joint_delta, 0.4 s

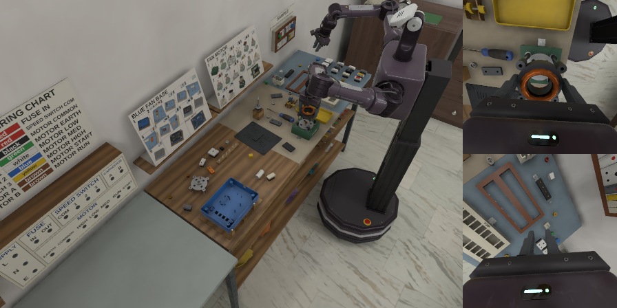R joints 130 75 -129 98 -75 -5 65, 514 -473 237, 30 -16 -94, 66 -68 32, 22. L joints 108 18 -115 106 -66 11 71, 428 39 150, 0 0 -100, -96 27 0, 88. Torso joints 762. Base. Camera 217 1475 1440, 29 -59 -76, -92 -38 -6

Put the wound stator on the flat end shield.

R500501500501500499500500 L491497496496505491498490 B500500500
